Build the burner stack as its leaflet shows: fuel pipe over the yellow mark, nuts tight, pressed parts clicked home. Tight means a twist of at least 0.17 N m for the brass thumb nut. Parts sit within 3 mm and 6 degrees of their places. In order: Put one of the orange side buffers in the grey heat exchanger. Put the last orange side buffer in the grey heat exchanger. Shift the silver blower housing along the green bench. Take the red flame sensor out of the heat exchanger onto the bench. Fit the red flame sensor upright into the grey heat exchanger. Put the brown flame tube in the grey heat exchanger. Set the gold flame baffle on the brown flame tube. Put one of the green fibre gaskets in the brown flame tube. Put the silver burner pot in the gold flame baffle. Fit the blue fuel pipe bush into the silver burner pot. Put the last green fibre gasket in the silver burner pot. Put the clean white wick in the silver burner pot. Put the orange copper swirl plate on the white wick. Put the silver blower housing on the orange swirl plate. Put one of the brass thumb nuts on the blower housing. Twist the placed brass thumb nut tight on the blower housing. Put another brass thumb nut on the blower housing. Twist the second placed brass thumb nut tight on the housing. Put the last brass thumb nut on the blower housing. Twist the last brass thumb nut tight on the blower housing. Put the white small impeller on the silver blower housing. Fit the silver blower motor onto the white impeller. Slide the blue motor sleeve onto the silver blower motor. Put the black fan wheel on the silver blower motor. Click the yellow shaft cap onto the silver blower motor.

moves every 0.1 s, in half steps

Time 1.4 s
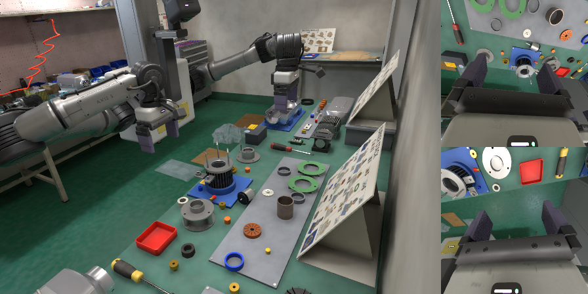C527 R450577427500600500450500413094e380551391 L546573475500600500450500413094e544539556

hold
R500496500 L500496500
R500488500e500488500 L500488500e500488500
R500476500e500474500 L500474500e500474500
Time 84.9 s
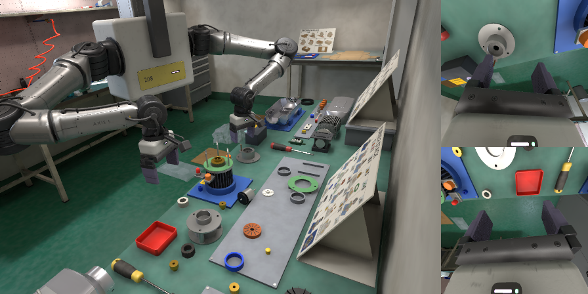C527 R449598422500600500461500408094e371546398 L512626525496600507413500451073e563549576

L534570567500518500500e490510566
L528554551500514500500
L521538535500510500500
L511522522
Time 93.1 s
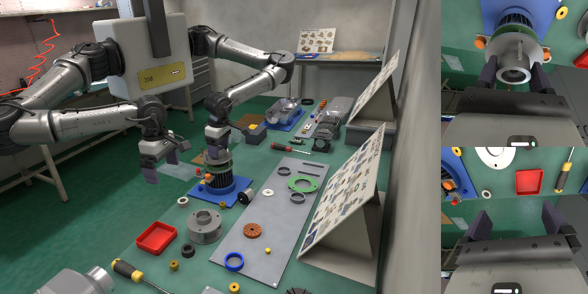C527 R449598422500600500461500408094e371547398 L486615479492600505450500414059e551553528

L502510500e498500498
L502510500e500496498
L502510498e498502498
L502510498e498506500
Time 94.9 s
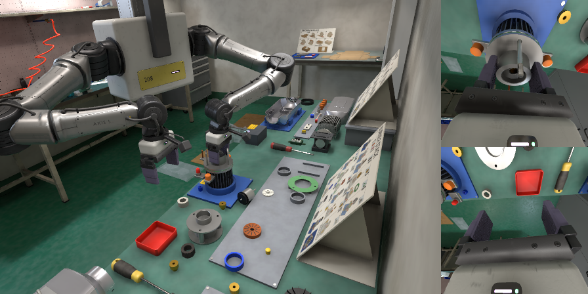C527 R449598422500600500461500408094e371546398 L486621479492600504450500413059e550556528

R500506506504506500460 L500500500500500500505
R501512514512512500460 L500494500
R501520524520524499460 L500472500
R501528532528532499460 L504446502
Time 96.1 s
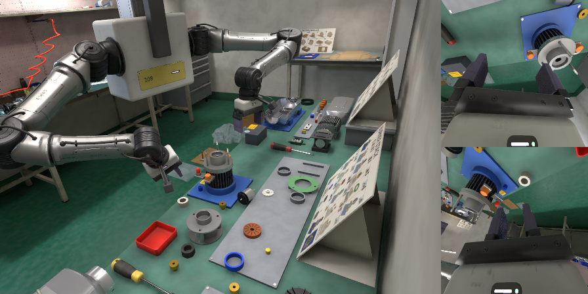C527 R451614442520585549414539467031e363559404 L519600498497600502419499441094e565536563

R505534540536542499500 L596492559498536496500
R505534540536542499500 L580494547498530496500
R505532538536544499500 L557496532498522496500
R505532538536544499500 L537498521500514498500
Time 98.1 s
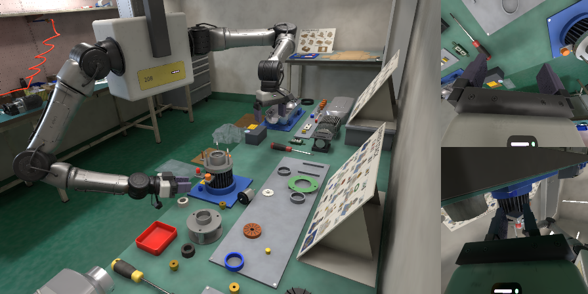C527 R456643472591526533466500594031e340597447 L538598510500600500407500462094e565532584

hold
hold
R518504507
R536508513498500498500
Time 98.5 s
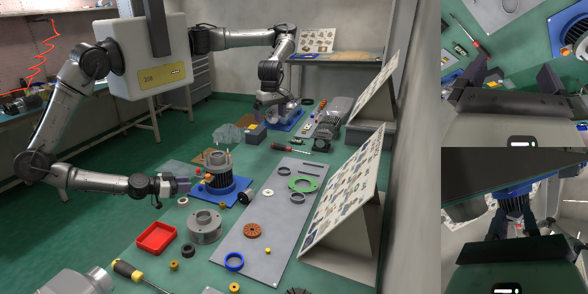C527 R457643472591526533466499594031e341598447 L538598510500600500407500462094e565532584

R545510516
R539510515
R530510511
R524508509
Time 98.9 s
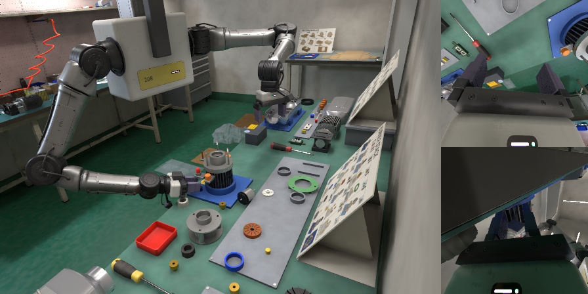C527 R465645475591526533466500594031e349602447 L538598510500600500407500462094e565532584

R516504505
hold
hold
R498500500500500500469
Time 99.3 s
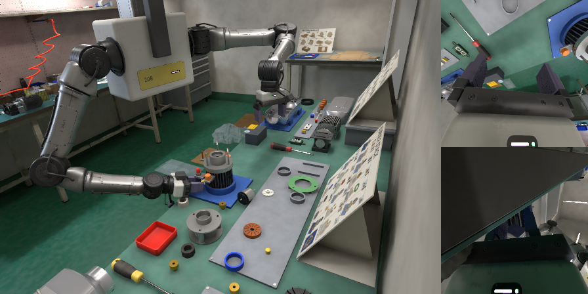C527 R467646476591526533466500594031e351603447 L538598510500600500407500462094e565532584

hold
hold
hold
hold
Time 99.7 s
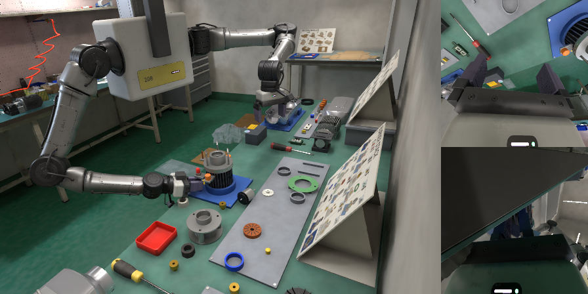C527 R467646476591526533466500594017e351603447 L538598510500600500407500462094e565532584

hold
hold
hold
R480494493
R455486484
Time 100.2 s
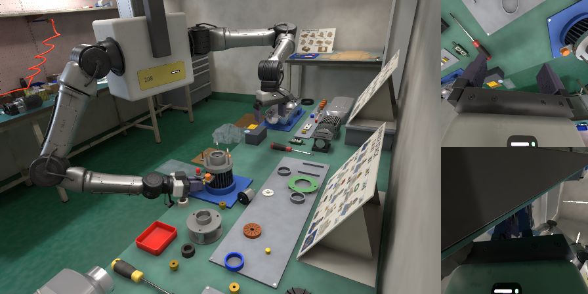C527 R466646475591525533466500594016e350603447 L538598510500600500407500462094e565533584

R431468477500496500500
R425448479500492500500
R460420495500486500500
R501404518500478500500
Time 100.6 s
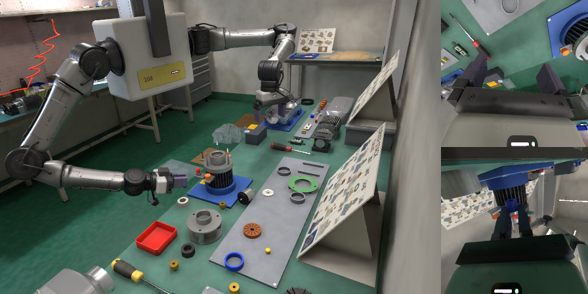C527 R453635472589526537461500592016e339591441 L537598510499600500407500463094e565532584

R529410527500476498500
R531428527502478498500
R527442531502478500500
R529446531500478500500
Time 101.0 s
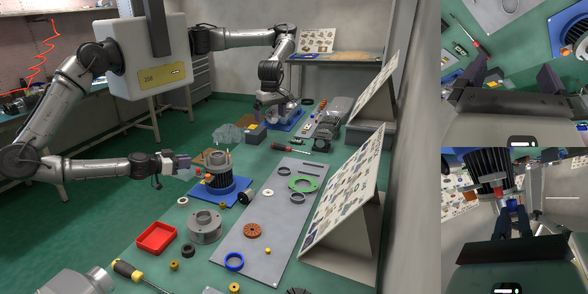C527 R459620478582525551447500585016e352581420 L538598510500600500407500462094e565533584

R535444529500476500500
R537446531500474500500
R535448535500472500500
R535454537500472500500
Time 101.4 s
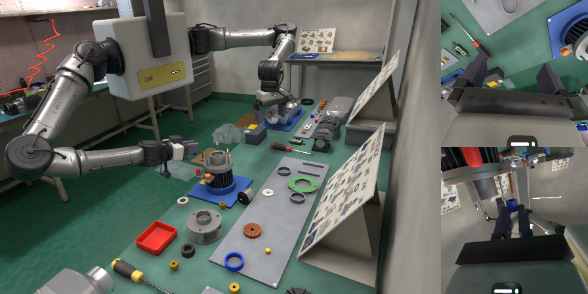C527 R466608484572525565433500575016e372571407 L538598510500600500407500462094e565532584

R537462537500472500500e587474475
R527488525500480500500
R510514512
R500520502
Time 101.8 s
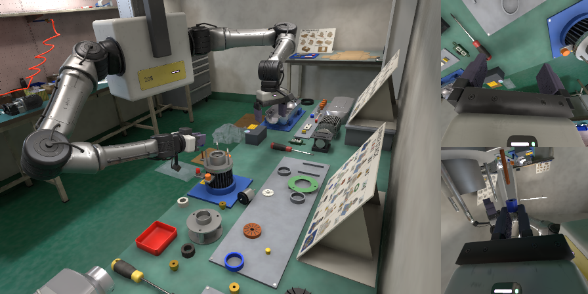C527 R472605490562525574424500564016e383569405 L538598510500600500407500462094e565532584

hold
hold
hold
R498500500
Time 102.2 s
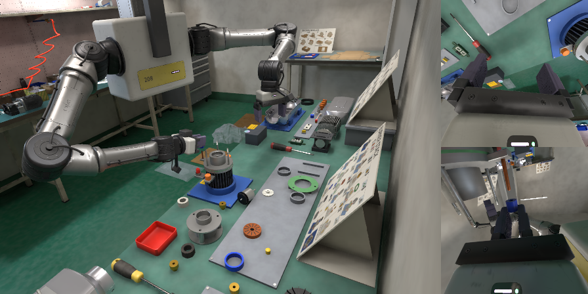C527 R472606490563525574424500565016e383571406 L538598510500600500407500462094e565532584

R498504500
R500508498
R500510498
R498510500
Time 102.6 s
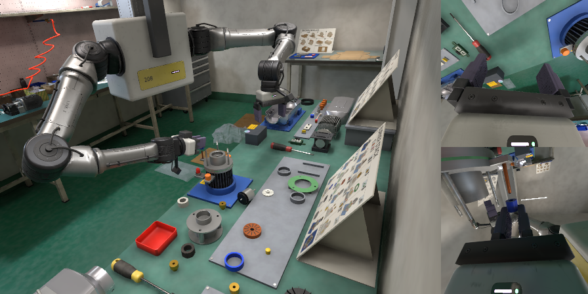C527 R471608489563525574424500565016e381572406 L538598510500600500407500462094e565532584

R498512500
R500512500
R502512500
R502512500
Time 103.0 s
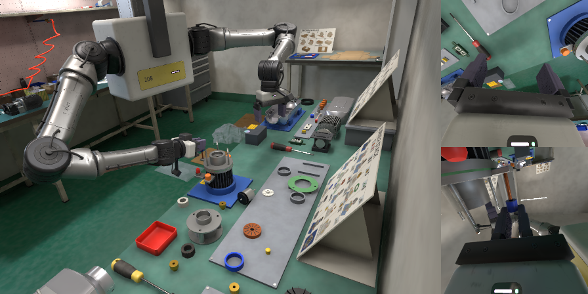C527 R471610489563525574424500565016e380575408 L538598510500600500407500462094e565532584

R500512500
R498510500
R500510500
R500512500
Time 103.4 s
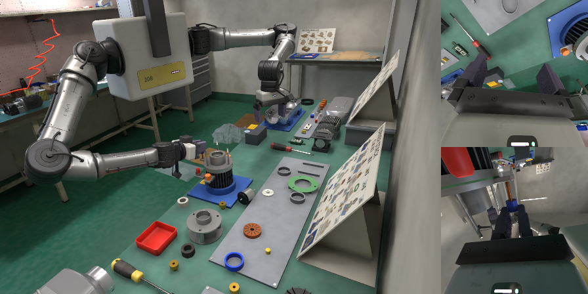C527 R471612489563525574424500565016e379577409 L538598510500600500407500462094e565532584

R500512500
R500512500
R500512500
R500512500
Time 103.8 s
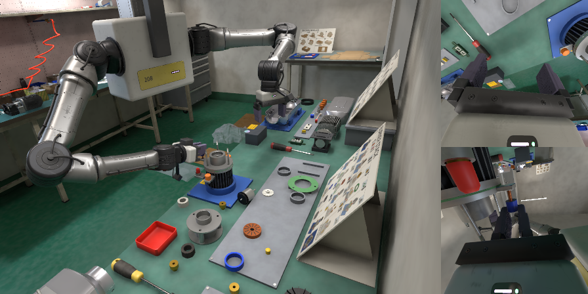C527 R471615489563525574424500565016e378579411 L538598510500600500407500462094e565532584

R500512500
R500512500
R500512500
R500510500
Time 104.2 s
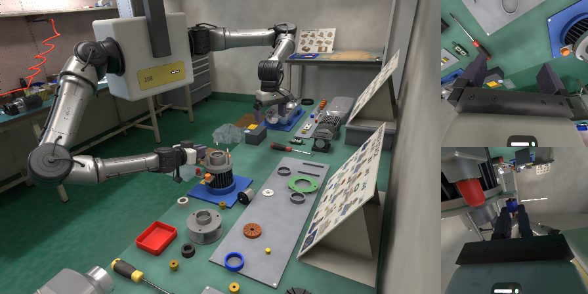C527 R471617489563525574424500565016e377581412 L538598510500600500407500462094e565532584

R500508500
hold
hold
hold
R500500500500500500510
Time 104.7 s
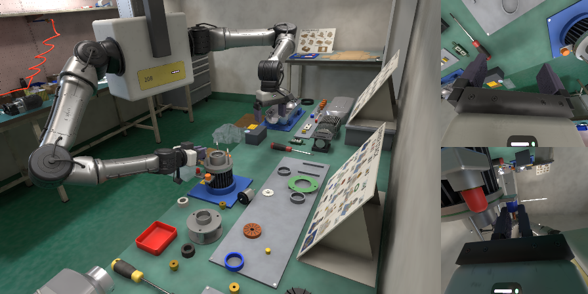C527 R471618489563525574424500565016e377582413 L538598510500600500407500462094e565532584

R500500500500500500506
hold
hold
R500488500 L506508494500498500460
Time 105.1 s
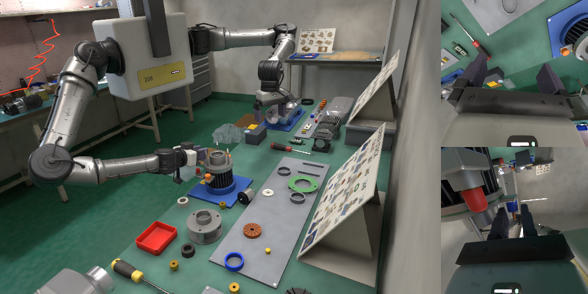C527 R471618489563525574424500565022e377582413 L538598510500600500407500462094e565532584

R500464500 L519526481500492500460
R500434496498498500500 L537546463500484500460
R498402492496496500500 L552568444500478500460e502528446
R493388484490488498500 L564582432500474500463e502530434
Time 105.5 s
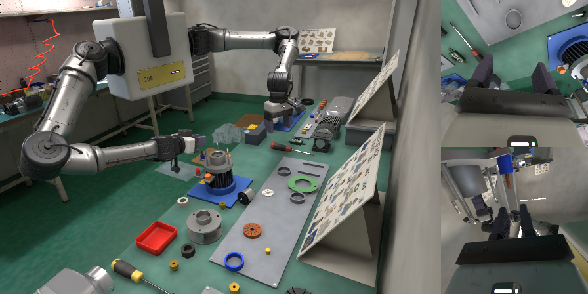C527 R471603489561526575423501563022e382570405 L546609501499600501413500452069e565536578

R487390468480476495500 L569588429500470498500
R480406455470466493540 L569590429500470498500
R476428447464460491540e481410479 L566588432498472500500
R476450445462458491540 L562582436498474500500
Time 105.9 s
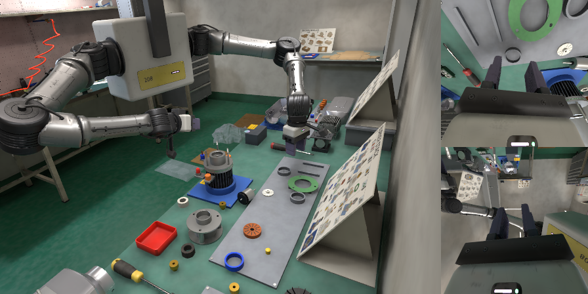C527 R467585479544541580410517541031e383546397 L560628487499600501424500435046e564546563

R480468443462458491540 L556568444498476498500
R478482441462458491540 L542554456500482498500
R478494439462458491540 L529538471500488498500
R478504439462458489540 L517522481498492498500
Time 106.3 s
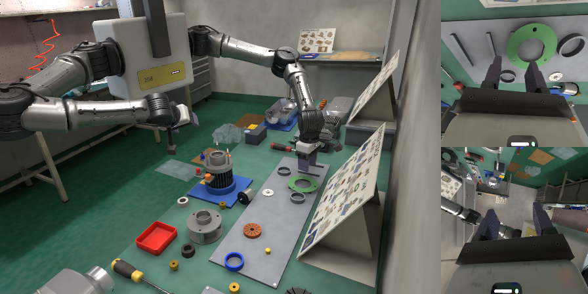C527 R462582467524560576405530507067e380537396 L568638479500600501432500426046e560554551

R480512439462456489500 L510510492
R480518439462456491500 L504502498500498500500
R480522439460458491500e506474498
R480526437460458491500e506472498
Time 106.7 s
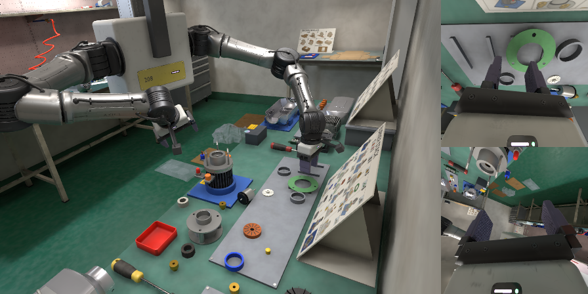C527 R458585454509579561411533470094e380532395 L569638478500600500433500425046e559555550

R480528435462458491500
R480530437462458491500
R482528437462458491500
R482528435460458491500
